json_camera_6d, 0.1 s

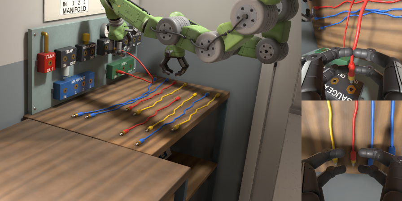R 109 -120 2051, -1 94 33, -90 -15 40, 23, tips 18 -19 130, 18 20 130, -18 19 131, -18 -19 131. L -116 -200 1825, 13 73 68, -45 65 -61, 0, tips 18 9 130, 18 -5 131, -18 -11 129, -18 12 128. Base. Camera 589, 9 -94 -32
{"right": {"position": [0.109, -0.120, 2.051], "rotation": [-0.426, 0.295, -0.855, -0.905, -0.151, 0.398], "gripper": 0.023, "thumb": [0.018, -0.019, 0.130], "index": [0.018, 0.020, 0.130], "middle": [-0.018, 0.019, 0.131], "ring": [-0.018, -0.019, 0.131]}, "left": {"position": [-0.116, -0.200, 1.825], "rotation": [0.885, 0.223, -0.408, -0.447, 0.650, -0.614], "gripper": 0.000, "thumb": [0.018, 0.009, 0.130], "index": [0.018, -0.005, 0.131], "middle": [-0.018, -0.011, 0.129], "ring": [-0.018, 0.012, 0.128]}, "base": [0.000, 0.000, 0.000]}

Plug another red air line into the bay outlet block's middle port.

{"right": {"position": [0.107, -0.112, 2.049], "rotation": [-0.426, 0.285, -0.859, -0.904, -0.164, 0.394], "gripper": 0.023, "thumb": [0.018, -0.019, 0.130], "index": [0.018, 0.020, 0.131], "middle": [-0.018, 0.019, 0.130], "ring": [-0.018, -0.019, 0.131]}, "left": {"position": [-0.116, -0.200, 1.825], "rotation": [0.885, 0.223, -0.408, -0.447, 0.650, -0.614], "gripper": 0.000, "thumb": [0.018, -0.010, 0.115], "index": [0.018, 0.022, 0.105], "middle": [-0.018, 0.016, 0.108], "ring": [-0.018, -0.014, 0.109]}, "base": [0.000, 0.000, 0.000]}
